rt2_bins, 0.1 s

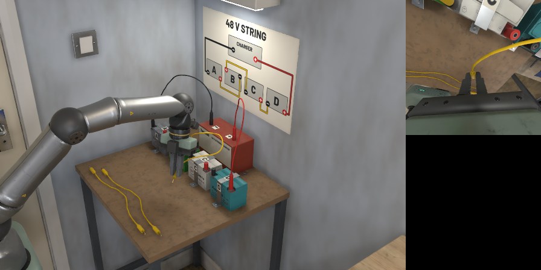R 596 -100 901, -21 -14 -97, 48 -88 2, 11. Camera -4 -1161 1722, 48 73 -49, 83 -56 -1

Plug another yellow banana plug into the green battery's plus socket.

0 136 140 133 135 116 127 254
